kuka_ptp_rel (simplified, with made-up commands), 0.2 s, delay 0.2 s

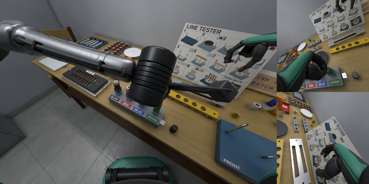R joints 142 93 -114 109 90 -70 5, 488 -417 201, 0 0 -100, 98 20 0, 47, tips 15 16 124, 24 77 125, 6 78 125, -10 40 66, -22 39 60. L joints 116 20 -92 130 64 -82 99, 353 -86 149, -2 -9 -100, -96 29 -1, 1, tips 15 -40 124, 25 -58 125, 6 -55 124, -10 -43 56, -22 -42 51. Torso joints 188. Base. Camera 167 -3 427, 63 -2 -78, -3 -100 1

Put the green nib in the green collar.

R: GRIP(46.9)
L: GRIP(5.3)
L: SET_thumb({thumb_x -0.5, thumb_y 3.6, thumb_z 0.6})
L: SET_index({index_x 0.4, index_y -2.8, index_z 0.4})
L: SET_middle({middle_x 0.0, middle_y -2.5, middle_z 0.0})
